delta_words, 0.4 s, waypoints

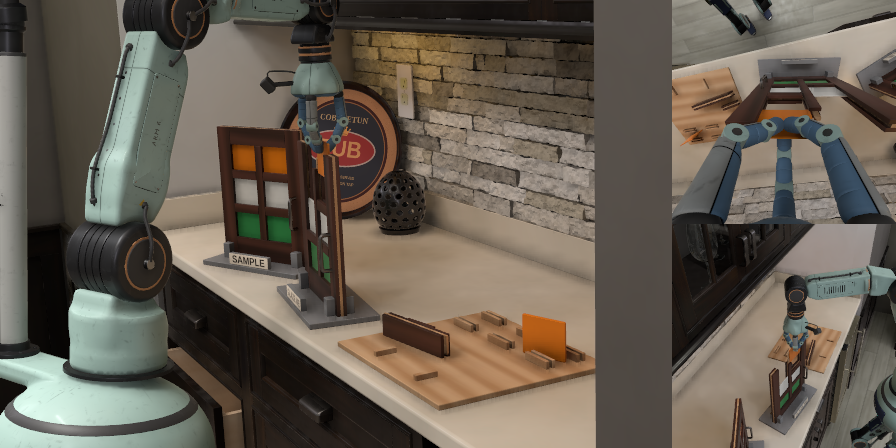R -44 300 2005, 0 100 -2, 28 2 96, 3, tips 0 -9 146, 7 4 146, -10 6 147. Base. Camera 615, -1 22 98, 100 5 0

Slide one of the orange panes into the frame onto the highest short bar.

R down 15 tipright 1 close 3t500503499i495499498m505497498 B500500500
